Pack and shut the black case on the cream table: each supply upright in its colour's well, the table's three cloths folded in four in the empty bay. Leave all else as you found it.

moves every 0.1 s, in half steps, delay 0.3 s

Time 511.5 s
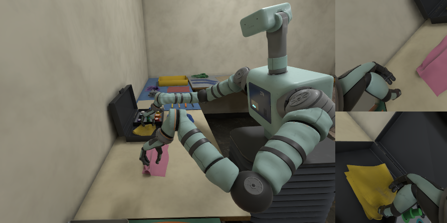C522 R464630515500600500400500501047t513509605i518569605m503570605e559589533 L482606389500600500600500499022t513478604i518444605m503443606e547584330

R502506500
R502502500
hold
R502496500
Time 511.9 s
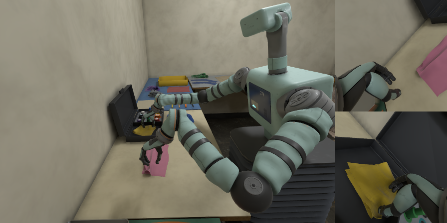C522 R464632515500600500400500501047t513509605i518569605m503570605e559590533 L482606389500600500600500499022t513478604i518444605m503443606e547584330

hold
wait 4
R502484498t500505500i500495500m500495500
R502466496t501517498i500490499m500495499
R502438494t502532492i500480497m500490498
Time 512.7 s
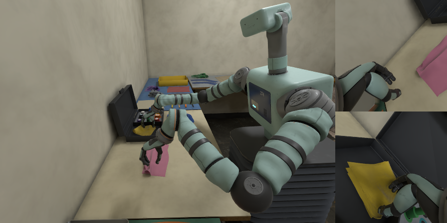C522 R464632515500600500400500501047t513509605i518569605m503569605e559590533 L482606389500600500600500499022t513478604i518444605m503443606e547584330

R504420490500496500500t504539484i499475493m500486496
R509434470500486500500t502524490i499483495m500488497
R512462450500476500500t498476506i500515503m500506502
R512482444500470500500
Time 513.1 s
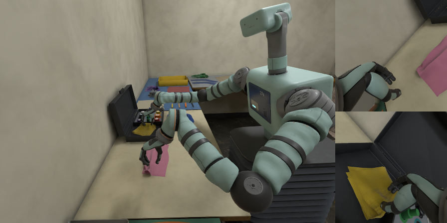C522 R464625515500600500400500501024t514525603i518559604m503564604e559588534 L482606389500600500600500499022t513478604i518444605m503443606e547584330

R509492464500480500500i501514503
R504496488
hold
R502496500500500500500
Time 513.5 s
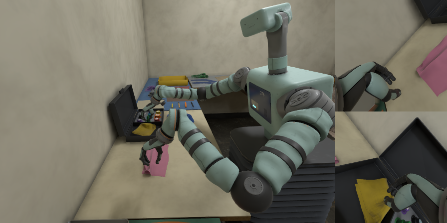C522 R466616506500600500401500485022t513525603i517559605m503561605e557585534 L482606388500600500600500499022t513478604i518444605m503443606e547584330

R504496494500496500500
R507496484500492500500
R509496468500484500500
R512496450500474500500
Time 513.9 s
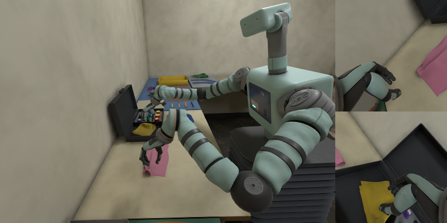C522 R466616504500600500402500482037t512514604i518564605m503565605e557585534 L482606389500600500600500499022t513478604i518444605m503443606e547584330

R512494440500468500500
R512494438500468500500
R514494439500468500500
R514496441500468500500
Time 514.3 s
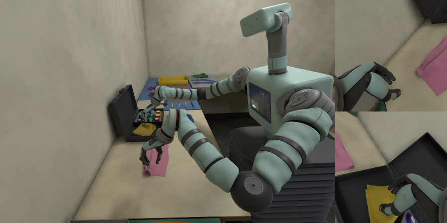C522 R468616498500600501405500470038t512514604i518564605m503565605e556586533 L482606389500600500600500499022t513478604i518444605m503443606e547584330

R514496441498468500500
R514494441498468500500
R514494439500468500500
R514496441500468500500
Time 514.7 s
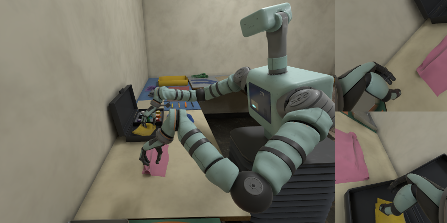C522 R470616484500600501415500447038t512514604i518564605m503565605e554586529 L482606388500600500600500499022t513478604i518444605m503443606e547584330

R514496441498468500500
R514494441498468500500
R512496440500468500500
R514498443500470500500
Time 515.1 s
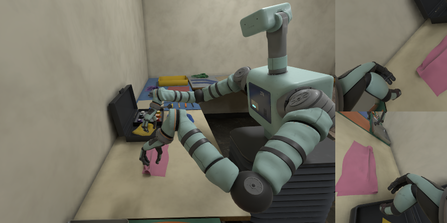C522 R473615471499600501431500428038t512514604i518564605m503565605e550587524 L482606388500600500600500499022t513478604i518444605m503443606e547584330

R514500445500468500500
R514504449500468500500
R514504449500468500500
R514504449500468500500
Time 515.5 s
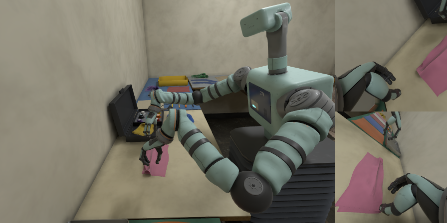C522 R475615458499600500450500414038t512514604i518564605m503565605e546587517 L482606388500600500600500499022t513478604i518444605m503443606e547584330

R514504449500468500500
R514504449500470500500
R512514450500470500500
R512530454500472500500
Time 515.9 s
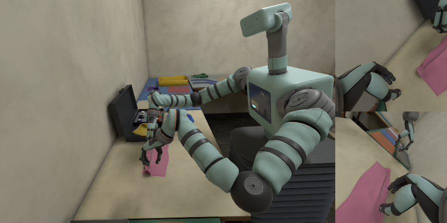C522 R478617446500600500473500404038t512514604i518564605m503565605e542586509 L482606388500600500600500499022t513478604i518444605m503443606e547584330

R509546470500482500500
R504558488
R502550500
R504532502
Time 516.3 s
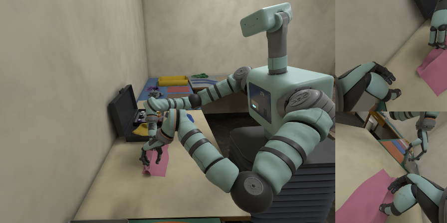C522 R480620437500600500493500400038t512514604i518564605m503565605e539586499 L482606388500600500600500499022t513478604i518444605m503443606e547584330

R504514502
hold
R502498500
hold
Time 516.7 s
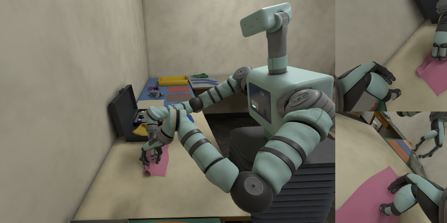C522 R481632434500600500498500400038t512514604i518564605m503565605e540590495 L482606388500600500600500499022t513478604i518444605m503443606e547584330

hold
hold
hold
R502498502
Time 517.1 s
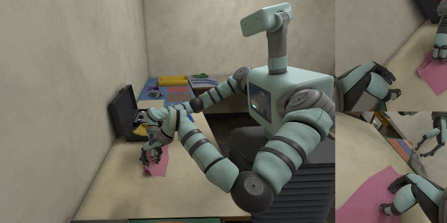C522 R481633434500600500498500400038t512514604i518564605m503565605e541590495 L482606388500600500600500499022t513478604i518444605m503443606e547584330

R502500502
R504500500
R504500500
hold
R502500500500498500500
R502502500
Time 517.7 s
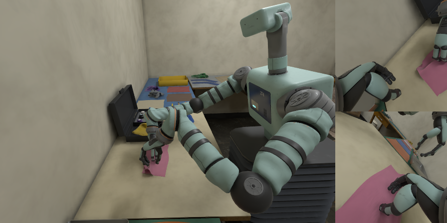C522 R481633434500600500498500400038t512514604i518564605m503565605e541590495 L482606388500600500600500499022t513478604i518444605m503443606e547584330

hold
Ri500501500
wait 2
Rt500505500i500496500m500496500
Ri500495500m500495500
Rt500505500
R502504502t500504500i500495500m500495500
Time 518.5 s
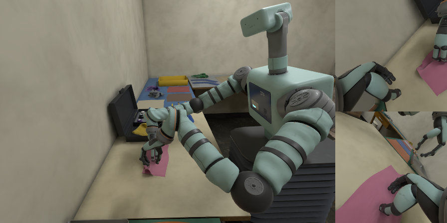C522 R481634434500600500499500400037t512514604i518564605m503564605e541590494 L482606388500600500600500499022t513478604i518444605m503443606e547584330

Rt500504500i500495500m500495500
Rt500504500i500495500
R502502502t500505500i500495500m500495500
Rt500505500i500495500m500495500
